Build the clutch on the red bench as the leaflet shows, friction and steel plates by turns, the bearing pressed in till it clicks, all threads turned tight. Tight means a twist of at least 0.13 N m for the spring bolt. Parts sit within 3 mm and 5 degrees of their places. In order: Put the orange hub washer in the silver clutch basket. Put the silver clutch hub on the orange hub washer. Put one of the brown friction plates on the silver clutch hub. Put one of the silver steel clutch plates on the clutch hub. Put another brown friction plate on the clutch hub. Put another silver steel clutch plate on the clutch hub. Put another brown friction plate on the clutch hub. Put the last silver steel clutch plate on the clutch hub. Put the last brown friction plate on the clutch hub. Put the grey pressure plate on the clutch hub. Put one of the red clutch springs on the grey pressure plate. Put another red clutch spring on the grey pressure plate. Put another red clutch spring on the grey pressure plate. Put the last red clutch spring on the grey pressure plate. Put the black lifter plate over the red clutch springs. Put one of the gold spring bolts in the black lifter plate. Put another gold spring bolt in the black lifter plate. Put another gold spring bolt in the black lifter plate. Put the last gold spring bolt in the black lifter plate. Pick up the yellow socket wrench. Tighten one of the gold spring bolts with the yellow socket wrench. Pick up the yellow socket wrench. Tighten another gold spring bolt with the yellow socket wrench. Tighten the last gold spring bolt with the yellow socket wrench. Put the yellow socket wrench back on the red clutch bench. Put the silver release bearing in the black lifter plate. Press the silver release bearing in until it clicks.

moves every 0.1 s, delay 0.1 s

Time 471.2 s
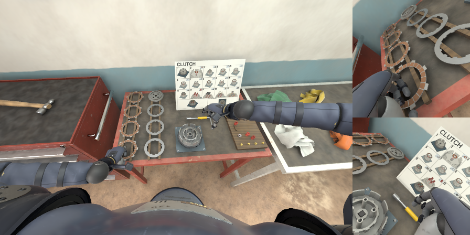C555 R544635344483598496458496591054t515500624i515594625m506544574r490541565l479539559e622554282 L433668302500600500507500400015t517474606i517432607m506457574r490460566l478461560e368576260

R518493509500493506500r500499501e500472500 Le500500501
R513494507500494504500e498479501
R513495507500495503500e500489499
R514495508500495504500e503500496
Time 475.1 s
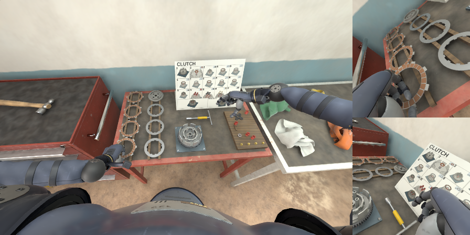C555 R562627354465593489437486577054t515500624i515594625m506544574r490540566l479539560e627560275 L433659303500600500507500400005t518468607i518439608m506455563r490457556l478458551e366571260

L509475533
L513476543
L517477547
L524478541
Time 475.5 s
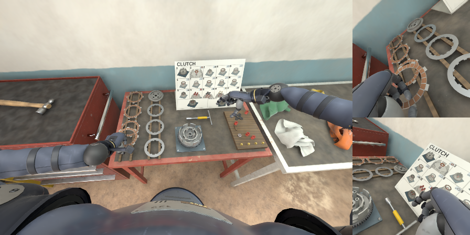C555 R562627354465593489437486577054t515500624i515594625m506544574r490540566l479539560e627560275 L437649318500600500507500400005t518468607i518439608m506455563r490457556l478458551e369573267

L536480528e521518536
L547485513e528524540
L553492501e535530538
L555498492e540534534
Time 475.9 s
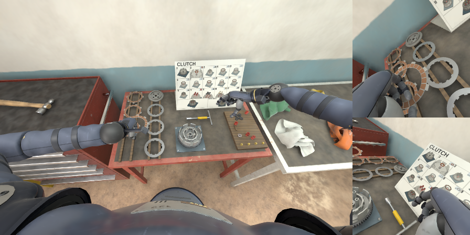C555 R562627354465593489437486577054t515500624i515594625m506544574r490540566l479539560e627560275 L454642328500600500507500400005t518468607i518440608m506455563r490457556l478458551e380583282

L555500487e545533531
L554501483e548532527
L553501482e551530523
L553501482e554527521
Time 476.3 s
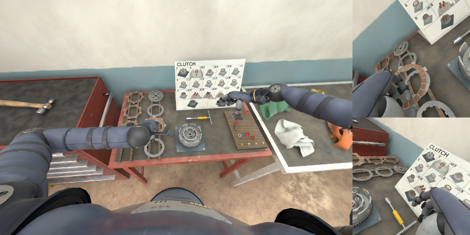C555 R562628354465593489437486577054t515500624i515594625m506544574r490540566l479539560e627560275 L477643322500600500507500400005t518468607i518440608m506455563r490457556l478458551e400597294

L554500486e557523518
L554500492e558519515
L553501498e556513512
L548502502e550508509
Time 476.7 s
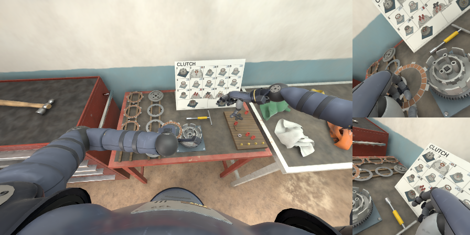C555 R562627354465593489437486577054t515500624i515594625m506544574r490540566l479539560e627560275 L500643317500600500507500400005t518468607i518440608m506455563r490457556l478458551e425605301

L539503504
L529506505
L523508505
L517507503
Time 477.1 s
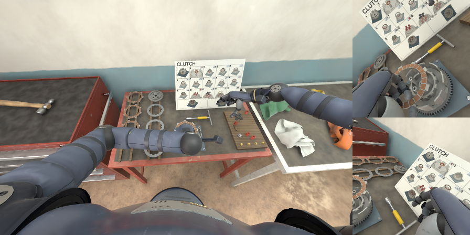C555 R562627354465593489437486577054t515500624i515594625m506544574r490540566l479539560e627560275 L516645319500600500507500400005t518468607i518440608m506455563r490457556l478458551e438607302

L509504501
hold
hold
hold
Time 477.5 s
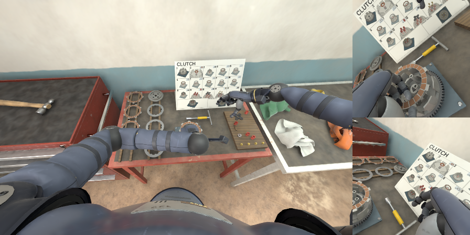C555 R562627354465593489437486577054t515500624i515594625m506544574r490540566l479539560e627560275 L519646320500600500507500400005t518468607i518440608m506455563r490457556l478458551e441607302

hold
L499502500497500498500
L499505501495501496500
L499507501494501496500
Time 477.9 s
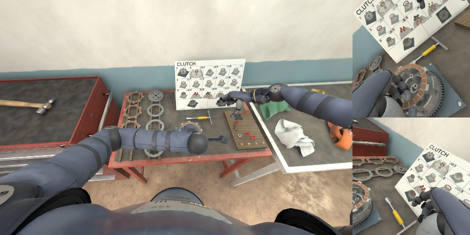C555 R562627354465593489437486577054t515500624i515594625m506544574r490540566l479539560e627560275 L519647320502600497507497400005t518468607i518440608m506455563r490457556l478458551e439608301

L499507501495501497500
L500506500
L500506500
L500507500
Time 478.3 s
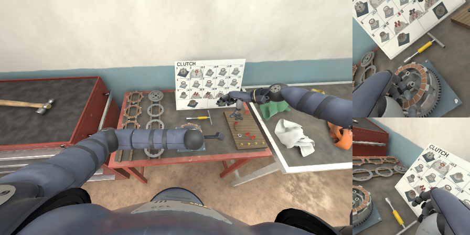C555 R562627354465593489437486577054t515500624i515594625m506544574r490540566l479539560e627560275 L519650320505600492505491401005t518468607i518440608m506455563r490457556l478458551e437608300

L500506500e499499500
L500503500
hold
hold
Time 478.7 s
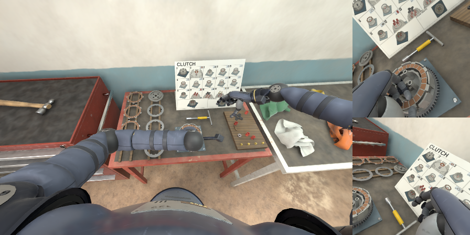C555 R562627354465593489437486577054t515500624i515594625m506544574r490540566l479539560e627560275 L519652320505600492505492401005t518468607i518440608m506455563r490457556l478458551e437608300

hold
L500500500t500495498i501506497
Lt500499500i500501500
Lt500502500i500498500
Lt500504501i500497500
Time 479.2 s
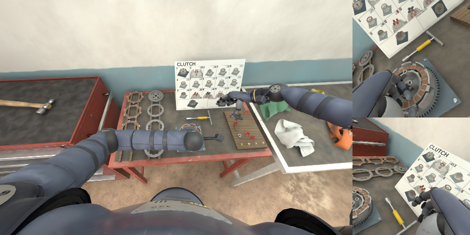C555 R562627354465593489437486577054t515500624i515594625m506544574r490540566l479539560e627560275 L519652320505600492505492401006t518468607i518439609m506455563r490457556l478458551e437608300

Lt500505500i500496499
Lt500504500i499494500m500501503r500501502l500501501
Lm500501506r500500504l501502505
Li500498500m500500507r500501505l500501503
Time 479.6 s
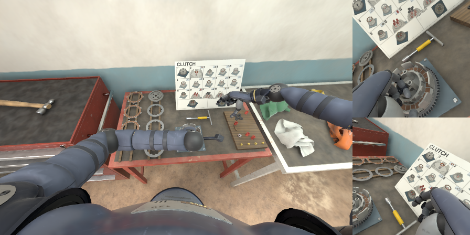C555 R562627354465593489437486577054t515500624i515594625m506544574r490540566l479539560e627560275 L519652320505600492505492400014t518473607i517433608m506456566r490458558l478459553e437608300

Lm500500506r500501503l501502503
Lm500500506r500503504l501502503
L499494500m500500505
L498484500m500500504r500501503
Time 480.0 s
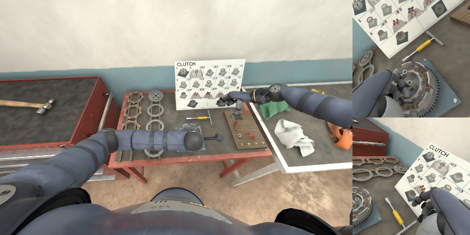C555 R562627354465593489437486577054t515500624i515594625m506544574r490540566l479539560e627560275 L519651320505600492505492400014t518474607i518433608m506457574r490460563l479462557e437608301

L488481497500498500500r500500502l500500501
L473487492500495501500m500500499l500500501
L460496488500493502500m500500499r500500502e471500494
L454503486501492503500l500499501e466501491
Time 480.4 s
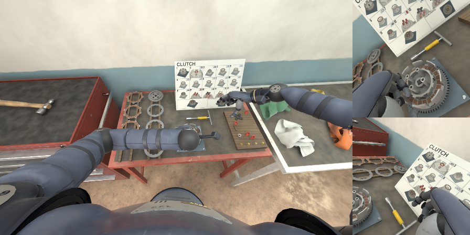C555 R562627354465593489437486577054t515500624i515594625m506544574r490540566l479539560e627560275 L509646317505600493512492401014t518474607i518433608m506457574r490460565l479462558e429608300

L453509486501492503500e463501487
L454512487501493502500e462501483
L457514488500494502500e462499482
L461516488500496502500e465497482
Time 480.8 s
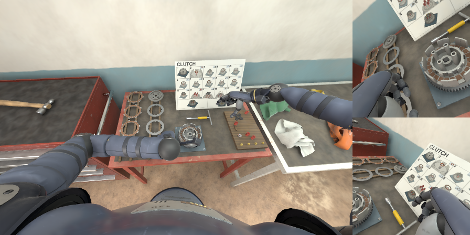C555 R562627354465593489437486577054t515500624i515594625m506544574r490540566l479539560e627560275 L489650311502600494522494403014t518474607i518433608m506457574r490460566l478461559e413608293

L465518489500498501500e467495482
L467520490500499500500e468493482
L471519492500499500500
L478515494
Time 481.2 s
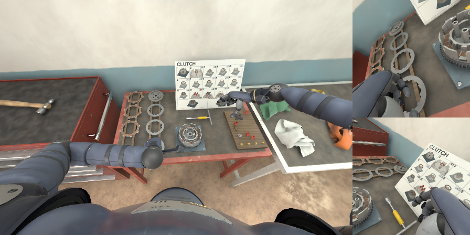C555 R562627354465593489437486577054t515500624i515594625m506544574r490540566l479539560e627560275 L475658307502600495525494403014t518474607i518433608m506457574r490460566l478461559e400605285

L487510496
L495505498
hold
L500500500
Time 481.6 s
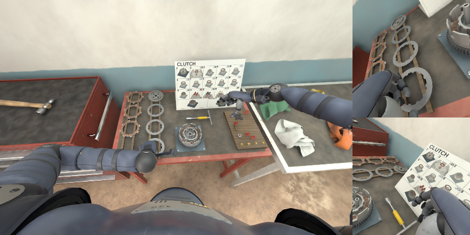C555 R562627354465593489437486577054t515500624i515594625m506544574r490540566l479539560e627560275 L472661306502600495525494403014t518474607i518433608m506457574r490460566l478461559e396604283

hold
L500504500
L500513501
L501518501
L500517500500500501500
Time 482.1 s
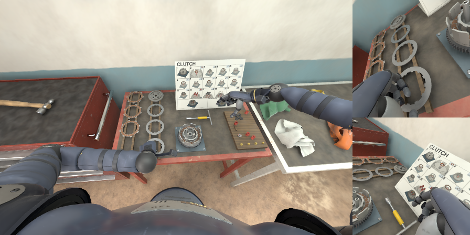C555 R562627354465593489437486577054t515500624i515594625m506544574r490540566l479539560e627560275 L472664306502600495525494403014t518474607i518433608m506457574r490460566l478461559e397605282

L500511500
hold
hold
hold
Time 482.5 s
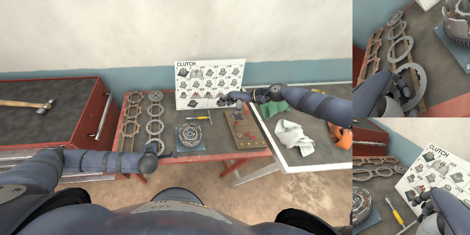C555 R562627354465593489437486577054t515500624i515594625m506544574r490540566l479539560e627560275 L472668307501600495525495403014t518474607i518433608m506457574r490460566l478461559e398606281

Lt500495500i500505500
hold
Li501505500
Lt500498500i501506500
Li501506500
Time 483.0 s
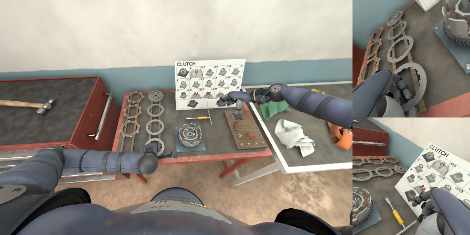C555 R562627354465593489437486577054t515500624i515594625m506544574r490540566l479539560e627560275 L472668306501600495525495403007t518469607i518438608m506457574r490460566l478461559e398606281

Lt500498499i500506499
Lt500499498i500503498r500500499
Lt500492496i501507495m500500497r500500497l500500498
Lt501487493i502512492l501500497
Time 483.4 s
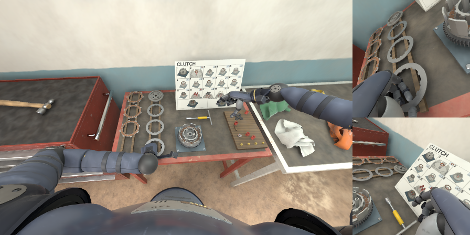C555 R562627354465593489437486577054t515500624i515594625m506544574r490540566l479539560e627560275 L472668306501600495525495403004t518468606i518442608m506457574r490460565l478461559e398606281

Lt501487493m500500497r500500497
Lt501489495i502511495m500500497r500500497l501499498
Lt501493497i502508497m500500497r500500497l500500498
Lt501496498i501506498m500500497l500499498
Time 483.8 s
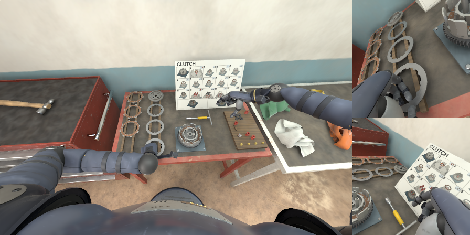C555 R562627354465593489437486577054t515500624i515594625m506544574r490540566l479539560e627560275 L472668307501600495525495403002t518467606i519443607m507457569r490460561l479460555e398606282

Lt500498499i500504499r500499499
hold
Lm500500501r500499501l500500501
hold
L499500500m500500502l500501502
L499495500
L500491500r500500501e499496504
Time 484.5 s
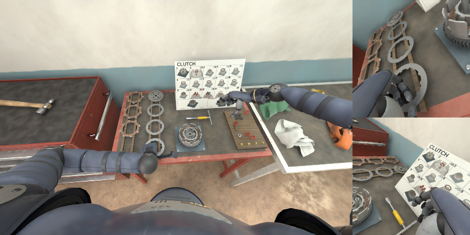C555 R562627354465593489437486577054t515500624i515594625m506544574r490540566l479539560e627560275 L472667306501600495525495403002t517467607i518443608m507457569r490459561l478460556e397606282

L500489500i501504498e499495505
L500489500
L500489500
L502485501
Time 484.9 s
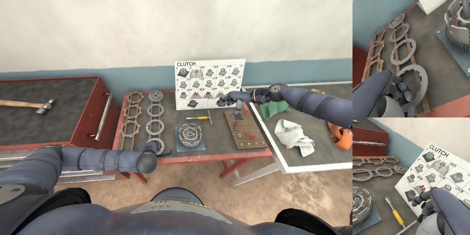C555 R562627354465593489437486577054t515500624i515594625m506544574r490540566l479539560e627560275 L472663306501600495525495403002t517466606i519442609m507457570r490459562l478461556e397605283

L504478503
L509469507
L516463513501501500500e515495520
L527464515501503500500e526498526
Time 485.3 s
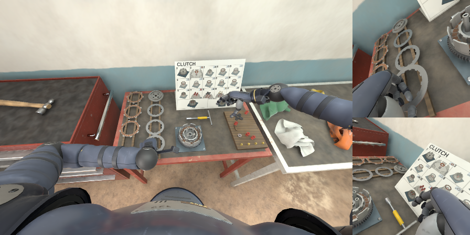C555 R562627354465593489437486577054t515500624i515594625m506544574r490540566l479539560e627560275 L475653309501600495525495403002t517466606i519442609m507457570r490459562l478461556e400603288

L539472513501505500500e538503527
L547483510502506501500e547507525
L552493510502507501500e549507521
L552500510502507500500e547505516
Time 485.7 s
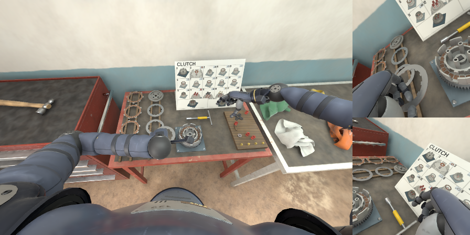C555 R562627354465593489437486577054t515500624i515594625m506544574r490540566l479539560e627560275 L491642314500600497517497402002t517466606i519442609m507457570r490459562l478461556e419605298

L549502511502507500500e543502513
L542503510502506500500e537500509
L533504509e529500505
L525506507501501499500e522501502
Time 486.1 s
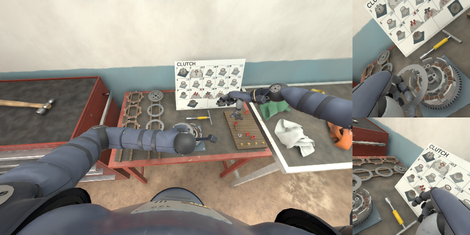C555 R562627354465593489437486577054t515500624i515594625m506544574r490540566l479539560e627560275 L511644319499600499508499400002t517466606i519442609m507457570r490459562l478461556e435606303

L520508506501501499500
L514507505
hold
hold
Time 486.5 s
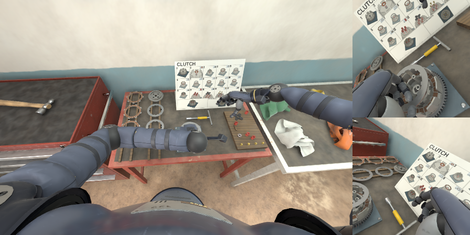C555 R562627354465593489437486577054t515500624i515594625m506544574r490540566l479539560e627560275 L519646321500600500507500400002t517466606i519442609m507457570r490459562l478461556e440606303

hold
hold
L500505500497499500500
L501511501495498501500
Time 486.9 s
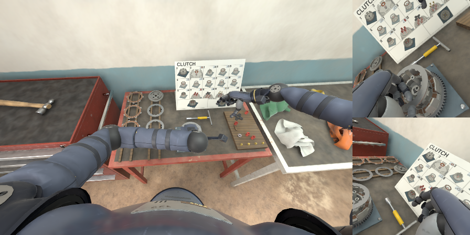C555 R562627354465593489437486577054t515500624i515594625m506544574r490540566l479539560e627560275 L519647321500600500507500400002t517466606i519442609m507457570r490459562l478461556e440607303

L501511501496498501500
L500509500
L499507500t502499499
L499507500
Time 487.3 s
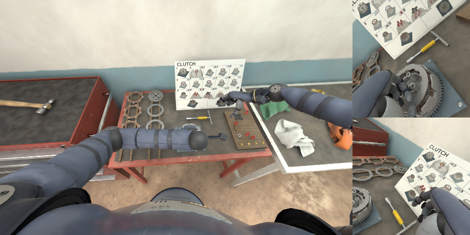C555 R562627354465593489437486577054t515500624i515594625m506544574r490540566l479539560e627560275 L519652321499600494510495401002t518466606i519442609m507457570r490459562l478461556e441608301

hold
hold
hold
L500501500500502500500
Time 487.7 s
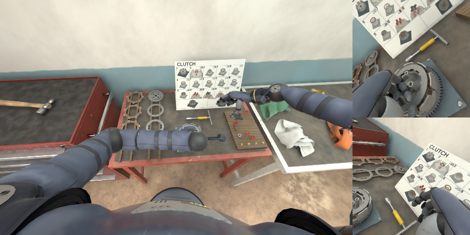C555 R562627354465593489437486577054t515500624i515594625m506544574r490540566l479539560e627560275 L519653321499600495510495401002t518467606i519442608m507457570r490459562l478461556e441608301

L499501500500504500500
hold
L500500500
hold
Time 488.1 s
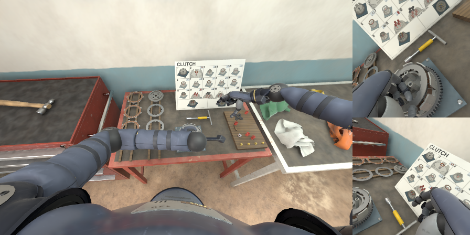C555 R562627354465593489437486577054t515500624i515594625m506544574r490540566l479539560e627560275 L519653321499600495506495400002t518466606i519442608m507457570r490459562l478461556e440608301

hold
Lt500499500i500503499
Lt499500500i500501500
Lt500502500i500498500
Lt501504501i500497500
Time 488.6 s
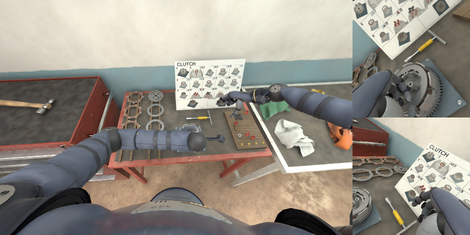C555 R562627354465593489437486577054t515500624i515594625m506544574r490540566l479539560e627560275 L519653321499600495506495400002t518467606i518442609m507457570r490459562l478461556e440608301

Lt501505500i500496499
Lt500507500i499491499m500500501r500500501l500500501
Lt499504500i499490499m500500503r500500502l500500502
Lt499502500i499494499
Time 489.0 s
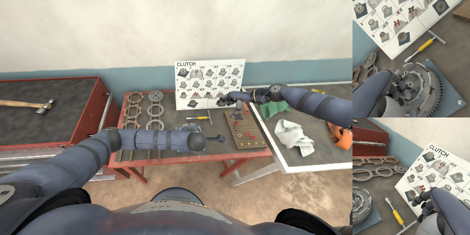C555 R562627354465593489437486577054t515500624i515594625m506544574r490540566l479539560e627560275 L519653321499600495506495400013t518474606i518434608m507457570r490459563l478461557e440608301

Li499499500m499500504r500500502l500500502
Lm499499504
Li500501500m499499504r500500502l501500501
hold
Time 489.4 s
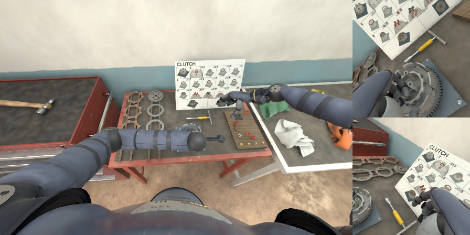C555 R562627354465593489437486577054t515500624i515594625m506544574r490540566l479539560e627560275 L519652321499600495506495400015t517474606i517431608m506457575r490459565l478461559e440608301

L499495500
L498484500
L488479503500499500500m501500499e490491507
L471483505500497500500e474491505
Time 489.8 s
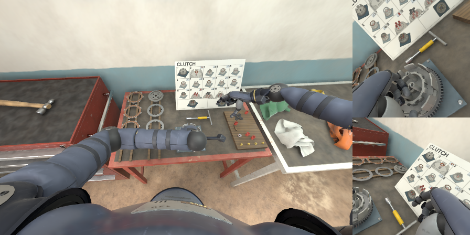C555 R562627354465593489437486577054t515500624i515594625m506544574r490540566l479539560e627560275 L518648321499600495506495400015t517474606i517431608m506456576r490459566l479461559e438606303

L457492507501496500500m500500498e461494499
L451500508501495500500m500500499e455495494
L449504508501494500500e453494490
L449505508501494500500e452492487
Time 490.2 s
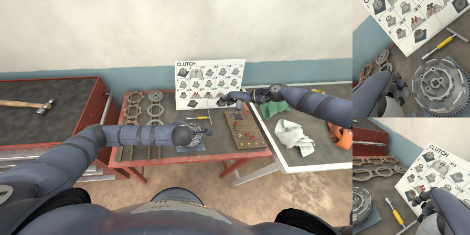C555 R562627354465593489437486577054t515500624i515594625m506544574r490540566l479539560e627560275 L500646325500600496513496401015t517474606i517431608m506456574r490459566l479461559e420603301

L449505508501495500500e453490484
L449504508501495500500e454487483
L449505508501494500500e456485481
L449505508501494500500
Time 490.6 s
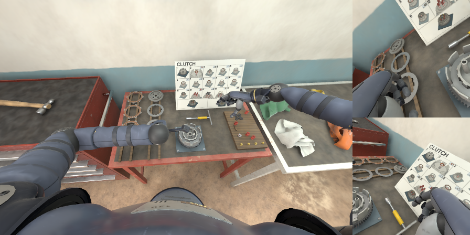C555 R562627354465593489437486577054t515500624i515594625m506544574r490540566l479539560e627560275 L478647328500600498521498402015t517474606i517431608m506456574r490459566l479461559e400598293

L449506508501494500500
L449507509501495500500
L452510508501496500500
L455512507501497500500e473480480
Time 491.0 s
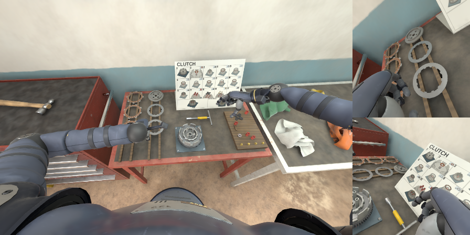C555 R562627354465593489437486577054t515500624i515594625m506544574r490540566l479539560e627560275 L454651332500600499529499404015t517474606i517431608m506456574r490459566l479461559e385591283

L459515506
L462516507500499500500
L467516505
L474514504
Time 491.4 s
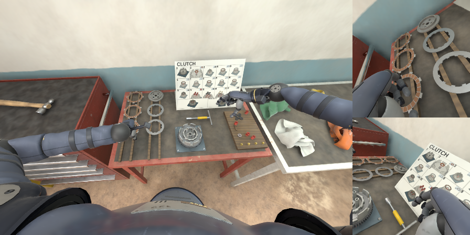C555 R562627354465593489437486577054t515500624i515594625m506544574r490540566l479539560e627560275 L439657334500600499531499405015t517474606i517431608m506456574r490459566l479461559e376584275

L484509503
L493504501
L499501500
hold
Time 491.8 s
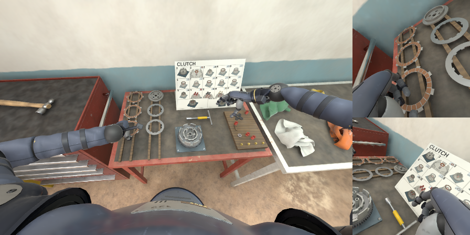C555 R562627354465593489437486577054t515500624i515594625m506544574r490540566l479539560e627560275 L433660335501600499531499405015t517474606i517431608m506456574r490459566l479461559e375583273

hold
hold
L500508500500499500500
L500516500
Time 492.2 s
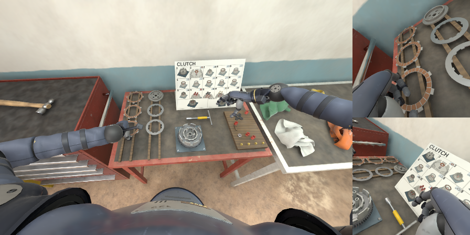C555 R562627354465593489437486577054t515500624i515594625m506544574r490540566l479539560e627560275 L433661335500600500531500405015t517474606i517431608m506456574r490459566l479461559e375583274

L500518500
L500513500501500501500
L500507499
hold
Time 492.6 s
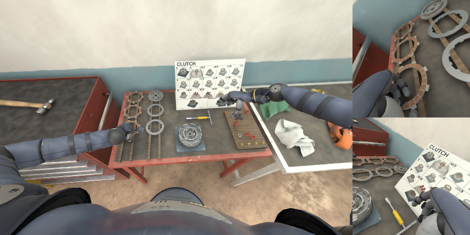C555 R562627354465593489437486577054t515500624i515594625m506544574r490540566l479539560e627560275 L433667335500600500532500405015t517474606i517431608m506456574r490459566l479461559e377586274

L500500500
hold
Lt500496500i500504500
Lt500495500i500505500
Li501505500
Li501505500
